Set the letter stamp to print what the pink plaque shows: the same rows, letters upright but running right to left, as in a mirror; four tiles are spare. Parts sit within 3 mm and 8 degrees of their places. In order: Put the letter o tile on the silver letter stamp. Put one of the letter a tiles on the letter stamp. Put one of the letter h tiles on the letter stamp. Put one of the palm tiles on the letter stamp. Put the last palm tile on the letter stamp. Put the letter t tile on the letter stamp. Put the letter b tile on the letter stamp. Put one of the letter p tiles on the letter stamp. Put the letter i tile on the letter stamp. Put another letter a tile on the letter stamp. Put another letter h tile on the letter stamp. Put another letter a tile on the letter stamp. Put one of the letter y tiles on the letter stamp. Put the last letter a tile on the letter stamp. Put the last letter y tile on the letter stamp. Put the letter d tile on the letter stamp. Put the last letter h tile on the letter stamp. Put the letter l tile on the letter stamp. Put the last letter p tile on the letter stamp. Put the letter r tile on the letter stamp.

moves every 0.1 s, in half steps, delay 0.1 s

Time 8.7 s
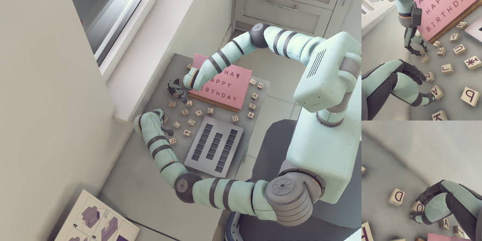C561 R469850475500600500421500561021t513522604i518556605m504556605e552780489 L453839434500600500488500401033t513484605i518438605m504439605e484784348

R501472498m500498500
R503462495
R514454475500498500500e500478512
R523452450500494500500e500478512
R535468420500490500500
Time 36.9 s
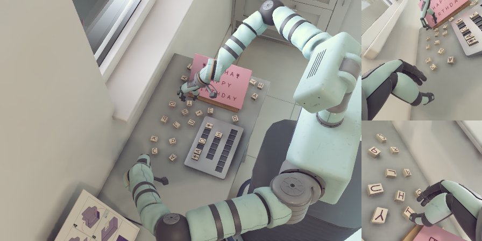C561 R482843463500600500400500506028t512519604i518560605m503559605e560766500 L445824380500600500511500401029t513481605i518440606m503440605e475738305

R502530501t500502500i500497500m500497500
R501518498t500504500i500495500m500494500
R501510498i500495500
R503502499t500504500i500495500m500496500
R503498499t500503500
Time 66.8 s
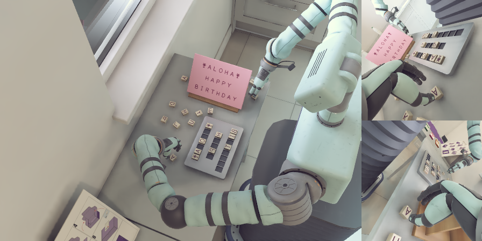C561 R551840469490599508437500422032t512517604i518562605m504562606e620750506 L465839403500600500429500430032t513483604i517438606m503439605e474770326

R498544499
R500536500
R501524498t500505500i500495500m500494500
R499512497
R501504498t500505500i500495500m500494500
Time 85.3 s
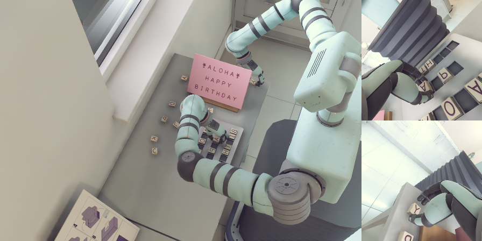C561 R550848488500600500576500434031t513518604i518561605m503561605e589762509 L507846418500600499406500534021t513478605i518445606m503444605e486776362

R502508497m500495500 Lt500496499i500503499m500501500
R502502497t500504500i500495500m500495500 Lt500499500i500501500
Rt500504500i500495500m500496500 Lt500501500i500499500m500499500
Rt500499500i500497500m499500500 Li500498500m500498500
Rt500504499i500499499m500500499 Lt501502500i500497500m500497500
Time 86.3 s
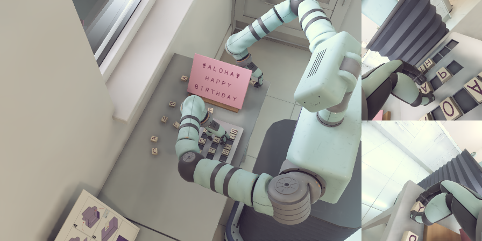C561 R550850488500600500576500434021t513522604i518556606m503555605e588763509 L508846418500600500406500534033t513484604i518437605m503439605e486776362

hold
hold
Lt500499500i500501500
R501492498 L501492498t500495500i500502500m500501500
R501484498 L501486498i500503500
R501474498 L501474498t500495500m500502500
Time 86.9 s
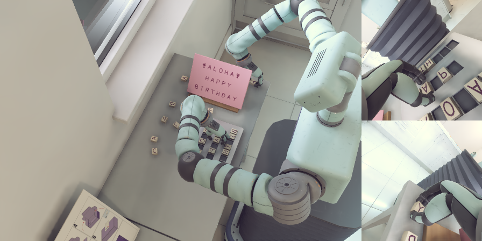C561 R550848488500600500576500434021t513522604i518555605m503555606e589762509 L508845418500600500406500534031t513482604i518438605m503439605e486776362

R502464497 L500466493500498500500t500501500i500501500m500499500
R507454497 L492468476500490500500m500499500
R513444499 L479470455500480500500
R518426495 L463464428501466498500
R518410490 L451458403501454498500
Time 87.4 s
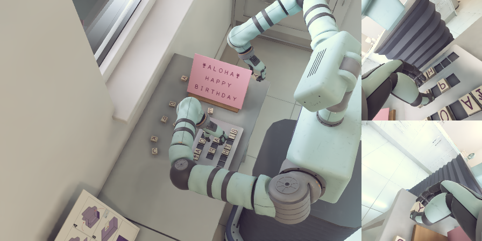C561 R553832488499600500575501434021t513522604i518555605m503555606e594753510 L501835407500600500401500514032t513483604i518439605m503438605e478770347

R509404475 L446458389500448500500e466464354
R499402461 L444462387500446500500e484460353
R483408449499510497500 L443468386499444497500
R469418434498522499500 L443470386499444497500
R454432420498534499500 L443476386498444499500
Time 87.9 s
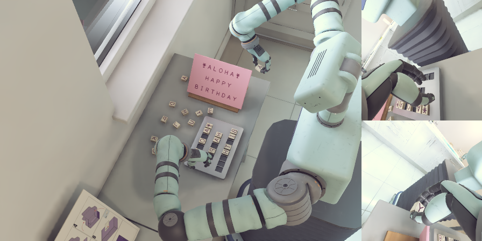C561 R550810476499600501570501429021t513522604i518555605m503555606e597741510 L487827379500600501406500467032t513483604i518439605m503438605e475760306

R445446409498544499500e457492500 L443480386498446499500
R436462404498556499500e451498499 L450486398498452499500
R432476399499564502500e452508497 L458492415500460500500
R429492396499572502500e446516496 L468496439500470500500
R426504397497578501500 L480496461497480501500
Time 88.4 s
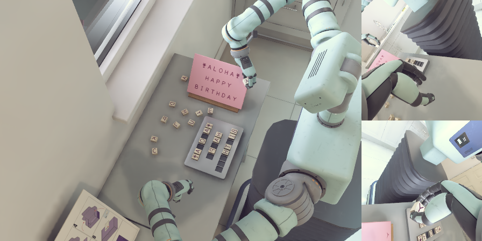C561 R533801450500600502523502403021t513522604i518555605m503555606e584741509 L474824354500600501428501431032t513483604i518439605m503438605e487752281

R427520403499582502500 L491498480497490501500
R431526408499586504500
R441534414498586503500
R450536422498580503500t501504499
R455544426498582503500
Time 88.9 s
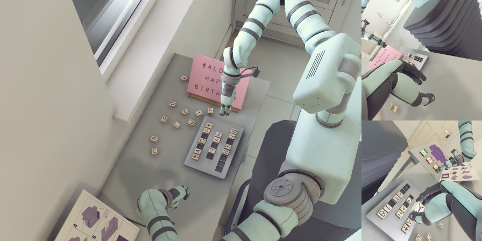C561 R514811424502600502441503419021t513522604i518555605m503555606e564746504 L473824351500600500431500427032t513483604i518439605m503438605e488751279

R458552429498586503500
R459556435498588506500
R462558442498590506500
R467562448499590504500e443616408
R476566453499588504500e457612398
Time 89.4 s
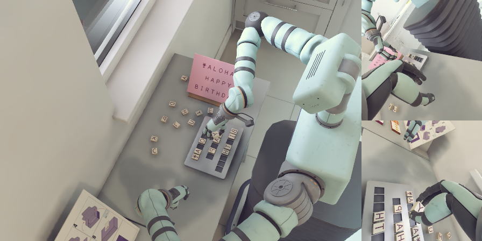C561 R504826410502600500402502481021t514522604i518555605m503555605e544773486 L473824351500600500431500428032t513483604i518439605m503438605e488751279

R483562460499580504500
R489556469501568503500
R493542478501552503500
R499530487501534503500
R502516494502518501500
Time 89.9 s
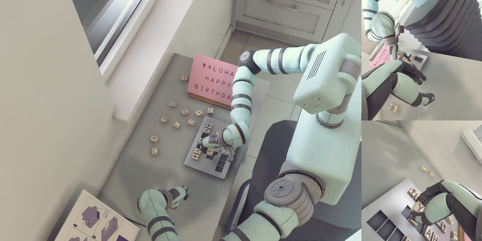C561 R500840402500600500407500537021t514522604i518555605m503555605e541793466 L473824351500600500431500428032t513483604i518439605m503438605e488751279

hold
R503498499500502500500
hold
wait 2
L503498502
R502496504 L505498503
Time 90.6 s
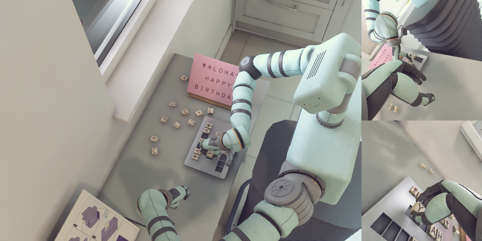C561 R500841402500600500408500540021t514522604i518555605m503555605e541794465 L473824351500600500431500428032t513483604i518439605m503438605e488751279

L505496503
R503498502
hold
hold
R502510501499494502500
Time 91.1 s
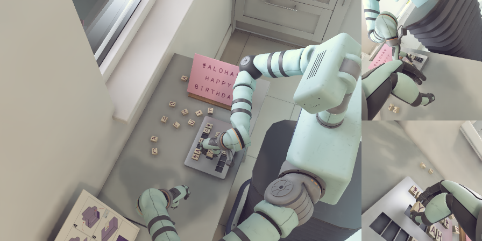C561 R500841402500600500408500540021t514522604i518555605m503555605e541794465 L473824351500600500431500428032t513483604i518439605m503438605e488751279

R501524503499490502500e499492509
R501522503500492500500
R502514501
R503506499
R503502499t500503500
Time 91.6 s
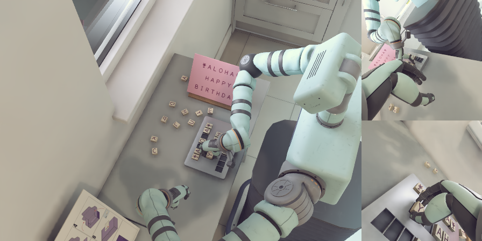C561 R500846402500600500406500535021t514522604i518555605m503555605e542793466 L473824351500600500431500428032t513483604i518439605m503438605e488751279

Rt500501500i500499500m500499500
Rt500499500i500501500m500501500
Ri500502500m500502500
Rt500498500i500503500m500503500
Rt500497500i500504500m500503500
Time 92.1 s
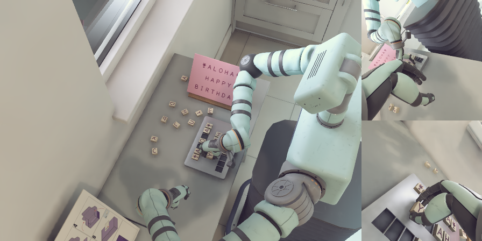C561 R500846402500600500406500535023t513520604i518556605m503556605e542794466 L473824351500600500431500428032t513483604i518439605m503438605e488751279

Rt500495500i500506500m500505500
Rt500495500m500505500
Rt500496500i500505501m500505501
Rt500497500
hold
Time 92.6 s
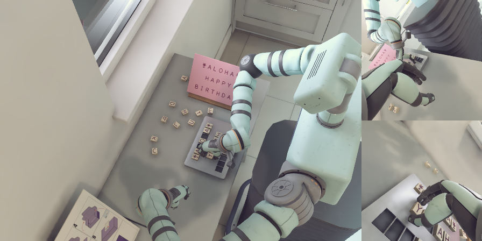C561 R500846402500600500406500535034t513515604i518561606m503561605e542794466 L473824351500600500431500428032t513483604i518439605m503438605e488751279

Rt500502500
Ri500502500
R502494501m500501500
R503486502
R503474502
R499466504i500498499m500499499
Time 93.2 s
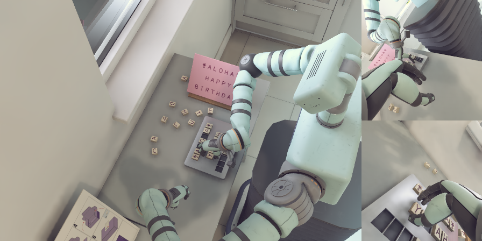C561 R500843402500600500406500535033t513517604i518563606m503562606e542793467 L473824351500600500431500428032t513483604i518439605m503438605e488751279

R487466516500490500500
R472466532500480500500i500498500m500499500
R455462561500468500500e501430568
R444458590500460500500e516414589
R445460607500458500500e536416591
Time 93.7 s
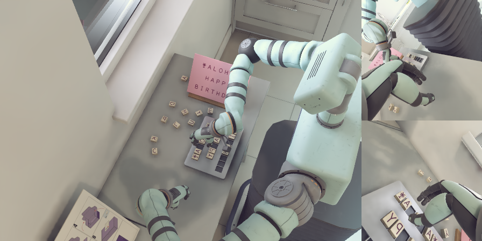C561 R490834415501600500401500513032t513517604i518561605m503561605e542778481 L473824351500600500431500428032t513483604i518439605m503438605e488751279

R449464615499458502500e547424581
R457470617500460500500
R463478619500460500500
R465484623498460499500
R470490626498460499500
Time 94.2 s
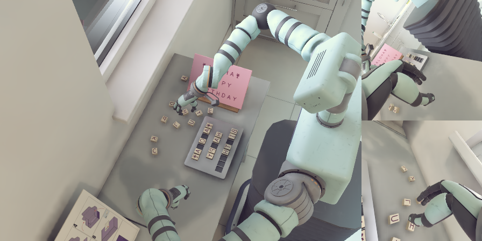C561 R478828448501600500403501474032t513517604i518561605m503561605e555760498 L473824351500600500431500428032t513483604i518439605m503438605e488751279

R475494630499460502500
R481500628501458503500
R489512627502456501500
R501524620502452501500
R513534597499452502500
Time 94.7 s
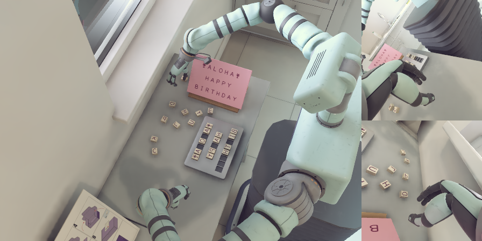C561 R473830484501600501421501438032t513517604i518561605m503561605e559764500 L473824351500600500431500428032t513483604i518439605m503438605e488751279

R521538571499458502500
R525534542502468501500
R521526519502478501500
R512512508
hold
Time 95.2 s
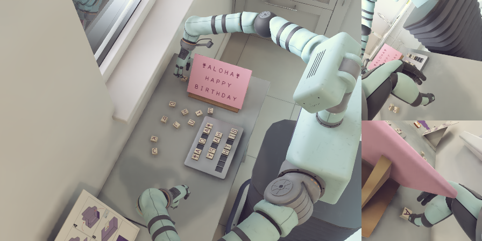C561 R478839495500600499440499420031t513517604i518561605m503561605e556773495 L473824351500600500431500428032t513483604i518439605m503438605e488751279

R503496499
hold
R503500499
R501522498
R501542498500498500500
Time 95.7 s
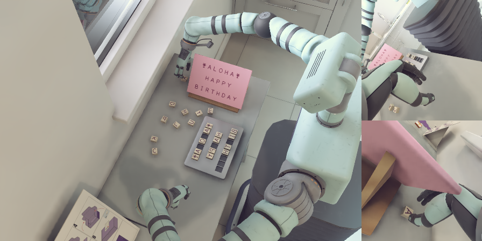C561 R478842495500600500440500420031t513517604i518561605m503561605e555774494 L473824351500600500431500428032t513483604i518439605m503438605e488751279

R503542499
R504532498t499502500i500497500m500497500
R504518498t499508500i500494500m500495500
R503508499t500504500m500495500
Rt500504500i500494500m500495500
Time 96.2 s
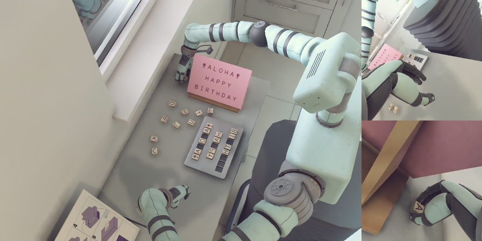C561 R478849495500600500441500419022t513522604i518556606m503557605e551779489 L473824351500600500431500428032t513483604i518439605m503438605e488751279

Rt500504500m500495500
R503496499
Rt500501500m500499500
Rt500503499i500497499m500499499
hold
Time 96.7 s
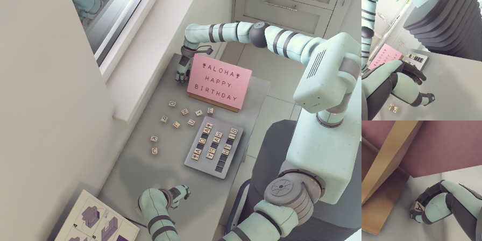C561 R478850495500600500441500419018t513523605i518553606m503554606e551779489 L473824351500600500431500428032t513483604i518439605m503438605e488751279

Rt500505499i500495499m500497499
hold
R503490499
R503484499i499497499
R504474498
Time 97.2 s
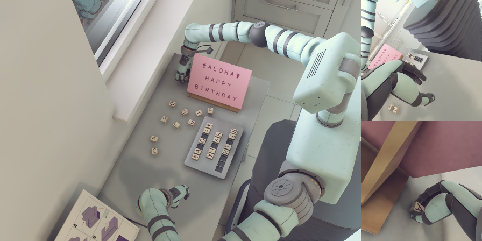C561 R478848496500600500441500419017t513523605i518551606m503553605e552778490 L473824351500600500431500428032t513483604i518439605m503438605e488751279

R502464497
R499452490
R495444478e509466520
R492438457
R492432440
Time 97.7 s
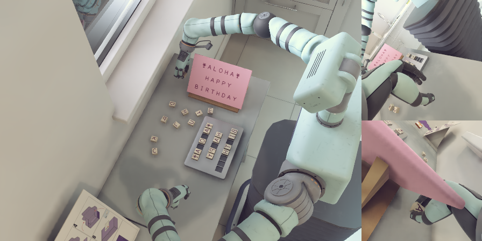C561 R476835490500600500441500420017t513523605i517552605m503553605e556770496 L473824351500600500431500428032t513483604i518439605m503438605e488751279

R498432422
R506436411
R518450399
R526466390e502468508
R534482386
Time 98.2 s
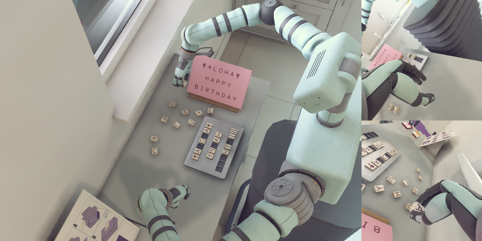C561 R478821465500600501441500420017t513523605i517552605m503553605e559760501 L473824351500600500431500428032t513483604i518439605m503438605e488751279

R540498388
R544512388
R548520390498498499500
R550526394498496499500
R551532397500494500500
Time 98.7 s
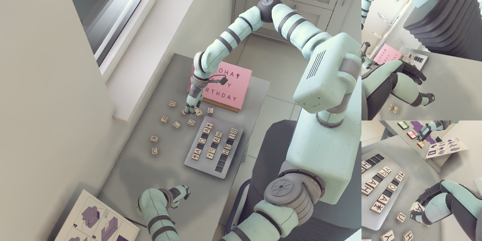C561 R490825434500600501442500419017t513523605i517552605m503553605e556759499 L473824351500600500431500428032t513483604i518439605m503438605e488751279

R551536400500492500500
R552538402498490499500
R554538406498488499500
R553538408499488502500
R549530417499486502500
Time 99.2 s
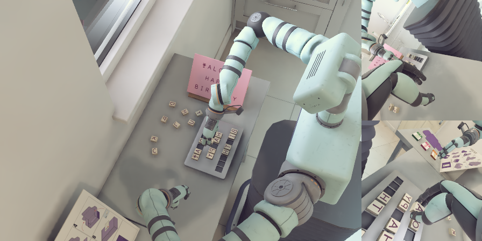C561 R505837405500600500451500413017t513523605i517552605m503553605e548772490 L473824351500600500431500428032t513483604i518439605m503438605e488751279

R541520429500484500500
R531514449500486500500
R522510466500490500500
R511504483498494499500
hold
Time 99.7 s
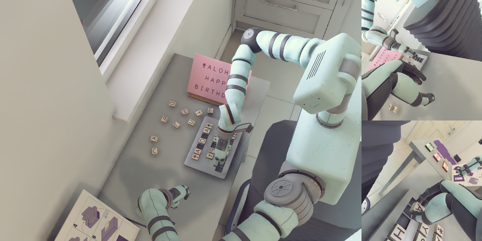C561 R511841394500600500460500408017t513523605i517552605m503553605e544778483 L473824351500600500431500428032t513483604i518439605m503438605e488751279

hold
hold
R503510499500508500500
R503524499500514500500
R503522499499510502500
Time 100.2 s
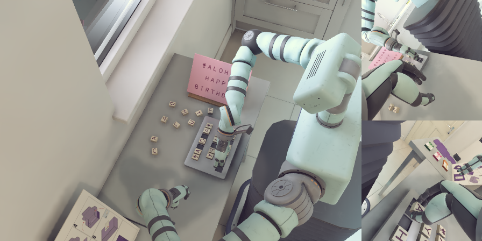C561 R511844394501600500455500411017t513523605i517552605m503553605e545782482 L473824351500600500431500428032t513483604i518439605m503438605e488751279

R502514501
R502506501
R502502501502500501500t499504499i500498500m500499500
Rt500501500i500499500
Rt500499500i500501500m500501500
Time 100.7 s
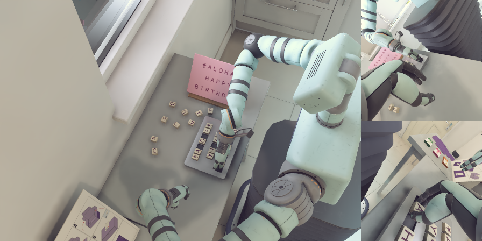C561 R511846394500600500454500411018t513522605i517552606m503553606e546784482 L473824351500600500431500428032t513483604i518439605m503438605e488751279

Rt500498500
Rt500498500i500502500m500502500
Rt500498500i500503500m500503500
Rt500495500i500508500m500506500
Rt500497500m500506500
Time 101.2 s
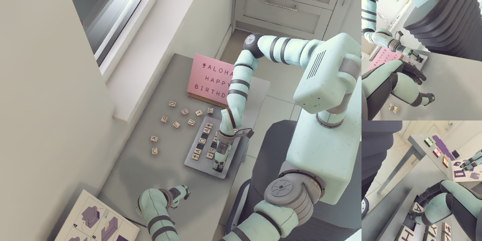C561 R511846394500600500454500411025t512519605i517556606m503557606e546784482 L473824351500600500431500428032t513483604i518439605m503438605e488751279

hold
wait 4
Rm501500500
R503496499
R503492499
R502484501
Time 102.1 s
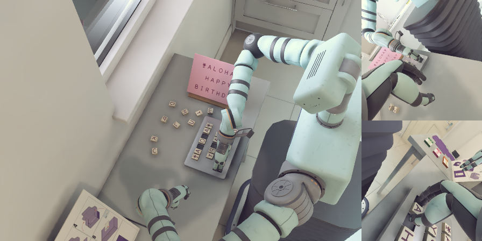C561 R511846394500600500454500411031t512517605i517561606m504561606e546784482 L473824351500600500431500428032t513483604i518439605m503438605e488751279

R502474501
R502466504i500501500m499501500
R496468521500508500500
R487474546500516500500
R478484578498526499500
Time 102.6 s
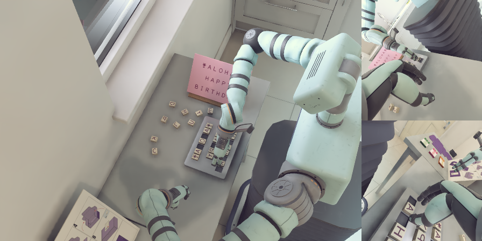C561 R509839399500600500448500414032t512517605i518562606m503562606e547779486 L473824351500600500431500428032t513483604i518439605m503438605e488751279

R467494605500534500500
R463498615500538500500
R463498615500538500500
R465498613502538501500
R466498611502538501500
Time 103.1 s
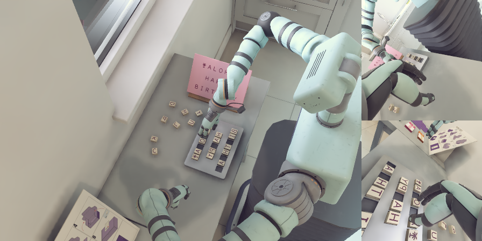C561 R499838430500600500422500437032t512517605i518562606m503562606e562772499 L473824351500600500431500428032t513483604i518439605m503438605e488751279

R469498599500534500500
R474500583500528500500
R481500559502520501500
R488500537502514501500
R495498518
